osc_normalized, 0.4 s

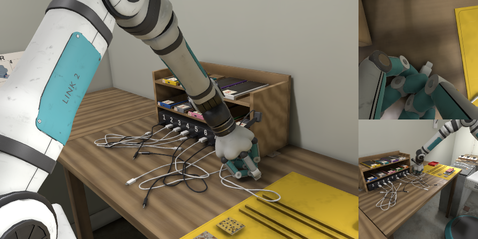R 645 242 -3, 40 -21 -89, -76 -61 -20, 12, tips 0 -12 132, -21 7 91, 10 12 131, 14 0 116, 11 -10 115. Base. Camera 103 -381 459, 45 83 -34, 86 -50 -7

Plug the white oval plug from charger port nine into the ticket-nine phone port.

[0.000, 0.000, 0.020, 0.000, 0.000, 0.000, 1.00, 0.000, 0.000, 0.000, 0.000, 0.000, 0.000, 0.000, 0.000, 0.000, 0.000, 0.000, 0.000, 0.000, 0.000, 0.000, 0.000, 0.000, 0.000]
